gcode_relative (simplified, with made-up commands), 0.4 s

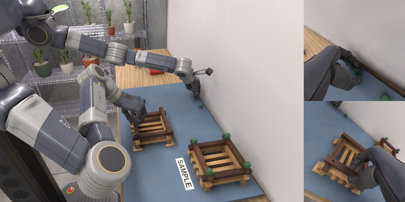R 393 -33 102, 3 0 -100, 100 0 3, 12, tips 15 33 124, 24 60 125, 6 60 125, -10 43 56, -22 42 50. L 728 173 33, 18 -10 -98, -50 -87 0, 22, tips 15 -28 125, 24 -65 125, 6 -66 125, -10 -40 66, -21 -39 59. Base. Camera 373 -596 586, 13 80 -58, 98 -18 -3

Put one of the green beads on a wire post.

T1 G91 G1 X0.2 Y-0.2 Z-12.9 A0.0 B0.0 C0.0 S16.7
T1 M100 (thumb) -1.1 -13.5 3.1
T1 M100 (index) 1.0 8.3 1.4
T1 M100 (middle) 0.9 8.4 2.8
T2 G91 G1 X-0.1 Y0.3 Z-0.7 A0.0 B0.0 C0.0 S8.4
T2 M100 (thumb) 0.1 -4.8 0.0
T2 M100 (index) 0.0 4.3 0.1
T2 M100 (middle) 0.0 4.3 0.0
